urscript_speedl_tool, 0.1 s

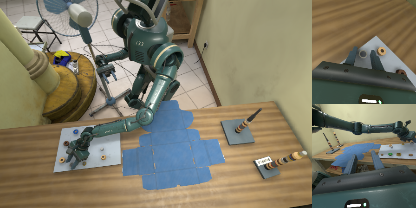R -270 805 697, 51 -1 -86, -86 -1 -51, 42. L -442 926 212, -54 64 -54, -72 -1 70, 39. Base. Camera 967, 1 84 54, 100 -1 0

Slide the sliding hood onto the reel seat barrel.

speedl(in_tool([0.000, 0.000, 0.000, 0.00, 0.00, 0.00]), a=5) # right
rq_move(158) # right
speedl(in_tool([-0.040, -0.004, 0.024, 0.00, 0.00, 0.00]), a=5) # left
rq_move(164) # left
set_base([0.000, 0.000, 0.00])
